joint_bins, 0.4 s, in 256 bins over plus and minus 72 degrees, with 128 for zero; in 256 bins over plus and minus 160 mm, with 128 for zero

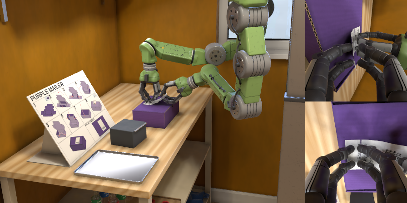R joints -17 9 55 39 135 127 -29, 561 -48 92, 3 1 -100, -100 -2 -3, 4, tips 18 -10 146, 18 10 146, -18 10 146, -18 -10 146. L joints -51 -14 11 110 114 75 30, 482 -44 118, 88 -7 -47, 47 -3 88, 9, tips 19 11 146, 18 -14 145, -18 -13 144, -18 11 145. Torso joints 729. Base. Camera -104 1612 656, 35 -89 -31, -93 -35 -4

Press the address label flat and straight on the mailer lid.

128 128 128 128 128 128 128 13 128 128 128 128 128 128 128 128 128 128 127 128 128 128 129 128 129 129 126 57 128 129 128 128 122 130 128 125 129 128 130 129 128 128 128 128
